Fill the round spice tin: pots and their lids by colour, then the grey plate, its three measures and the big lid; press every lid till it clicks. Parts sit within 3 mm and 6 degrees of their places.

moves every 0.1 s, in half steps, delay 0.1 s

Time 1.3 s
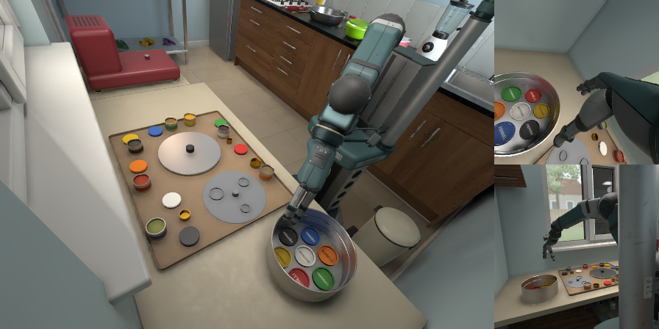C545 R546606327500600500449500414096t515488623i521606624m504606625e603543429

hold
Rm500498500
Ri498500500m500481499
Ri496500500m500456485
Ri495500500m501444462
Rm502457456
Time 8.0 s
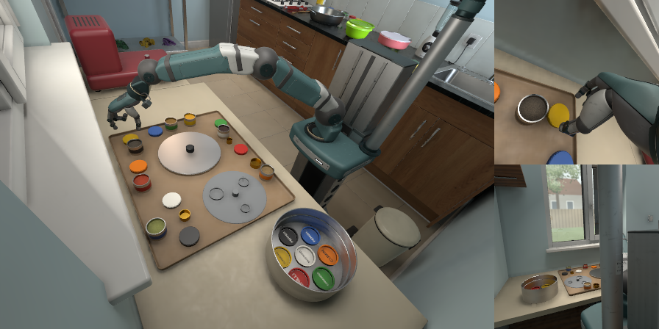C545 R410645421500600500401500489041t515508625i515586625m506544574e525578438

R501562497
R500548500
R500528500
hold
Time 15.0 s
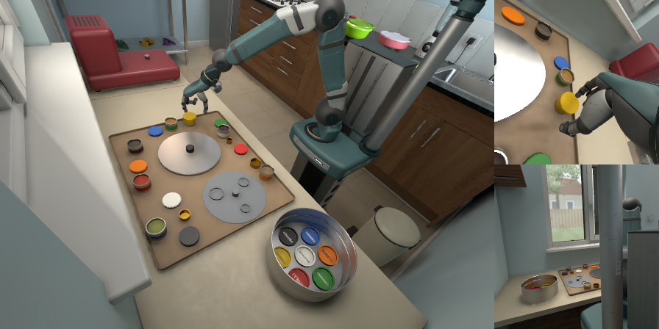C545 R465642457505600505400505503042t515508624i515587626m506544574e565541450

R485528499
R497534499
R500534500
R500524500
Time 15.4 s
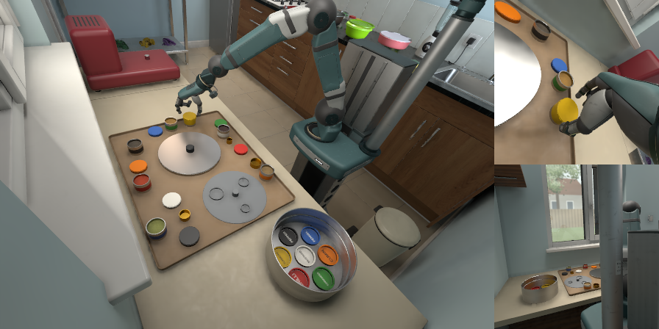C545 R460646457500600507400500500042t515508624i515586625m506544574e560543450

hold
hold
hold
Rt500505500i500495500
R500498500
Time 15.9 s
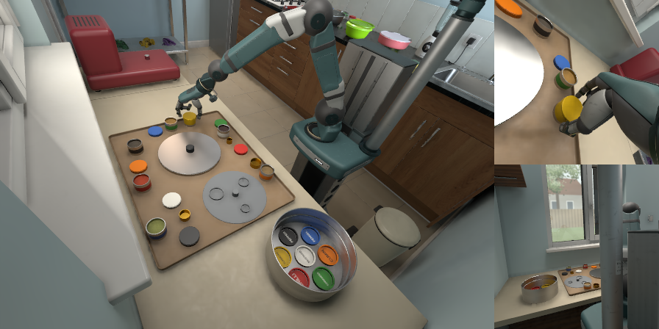C545 R460649457500600507400500501042t515508624i515586625m506544574e559544450

Ri500495500
Rt500503500i500495500
Rt500499500i500495500
Rt500503500
Rt501509499i501492499m500500497
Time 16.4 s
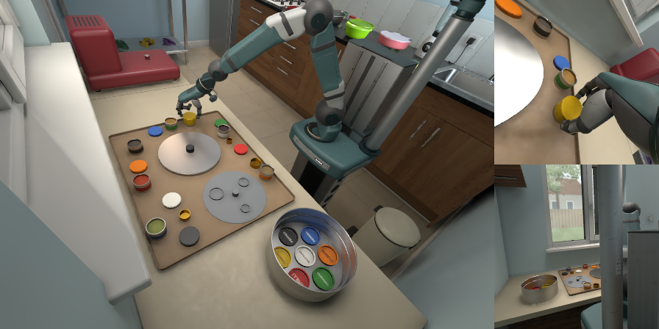C545 R460649457500600507400500501036t515511624i515579625m506544574e559544450

R504494499t501515499i501489499
R510468486500496500500m500500497
R520442467501494502500t501515498i501487498m500500497
R535436440501488502500i501486498m500500497
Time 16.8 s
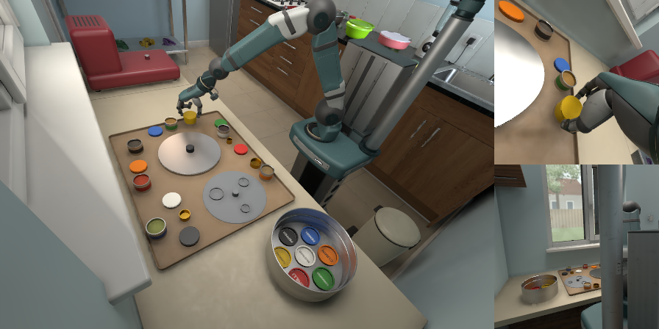C545 R461645455500600507400500499033t515514624i515579626m506544571e561543450

R551450419500484500500i501485498m500500497
R558468404499480498500m500500497
R560480398499478498500
R560488397499476498500m500500497
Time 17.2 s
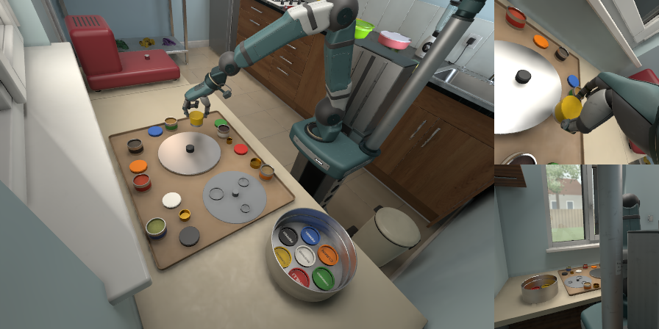C545 R471636439499600507401500487033t515514624i515579625m506544567e573537446

R561490396500476500500
R563490393500474500500i502486498m500500497
R563488393499474498500
R563488393499474498500
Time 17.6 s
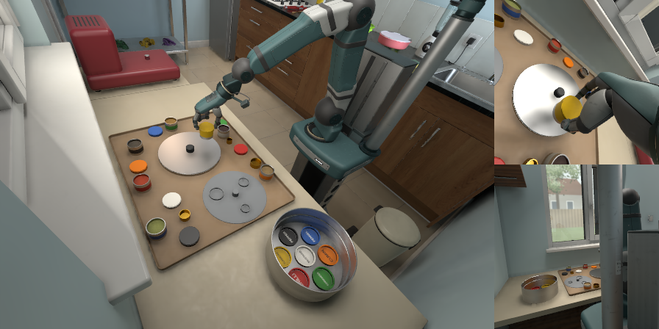C545 R483634419497600507405500470033t515514624i515579625m506544564e583535444

R562490391497472499500m500501499
R564490391499472498500
R564488391499470498500
R564490393500470500500
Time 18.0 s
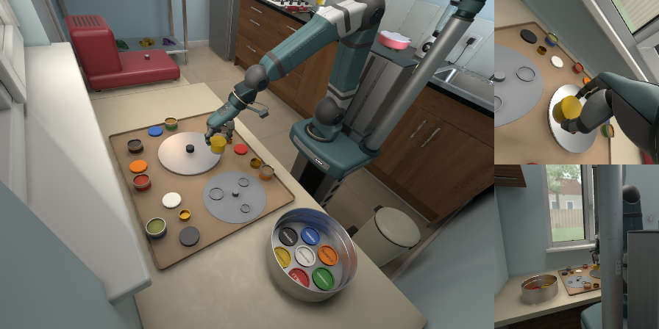C545 R494632401497600506411500454033t515514624i515579625m506545563e590534443

R564490391498470501500
R566488390497472499500
R566488390497472499500
R566490392499470498500
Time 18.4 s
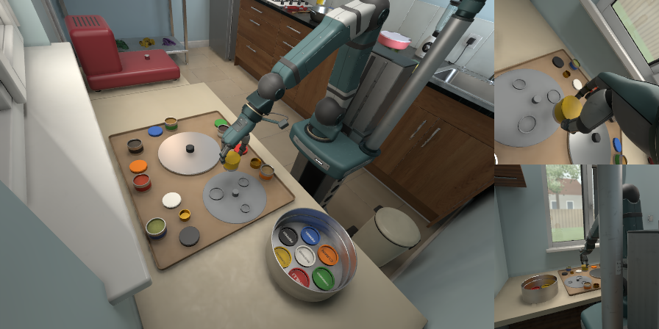C545 R507629378496600505424500435033t515514624i515579625m506545563e592534442

R566490392499470498500
R566488392499472498500
R566488392497474499500
R567490394497474499500
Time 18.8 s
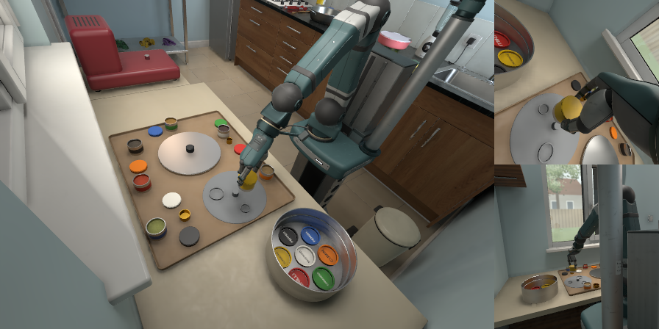C545 R518627360495600505437501423033t515514624i515579625m506545563e591534438

R567490394498474501500
R567490394498474501500
R567490394499476498500
R567490394499478498500
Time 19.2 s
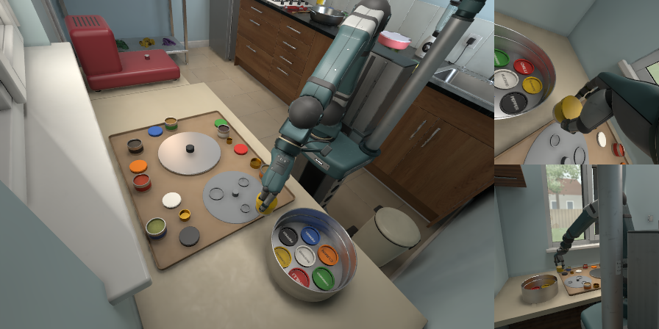C545 R530625339494600503452500412033t515514624i515579625m506545563e589535431

R566494396497478499500
R558504410498482501500
R545512432499488498500
R526510460499494498500
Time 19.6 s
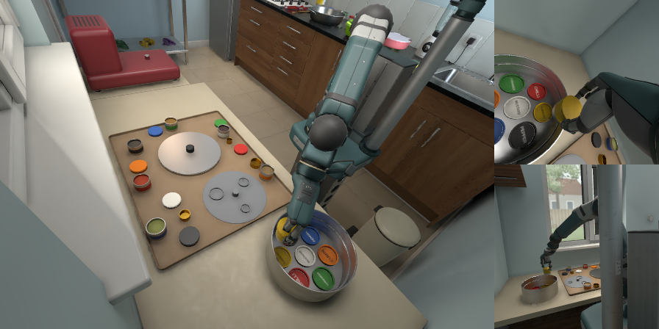C545 R543624318494600503466500406033t515514624i515579625m506545563e587538421

hold
R506500498
hold
hold
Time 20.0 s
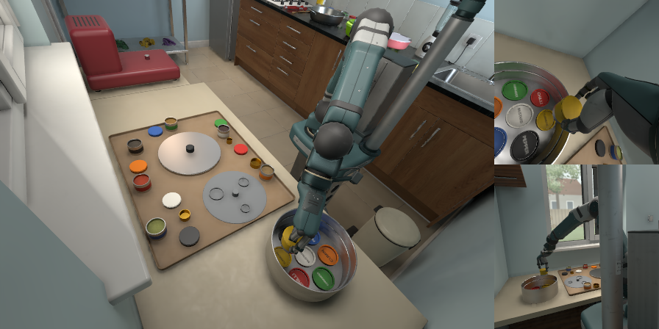C545 R546625315495600502468500405033t515514624i515579625m506545563e587540417

hold
hold
hold
hold
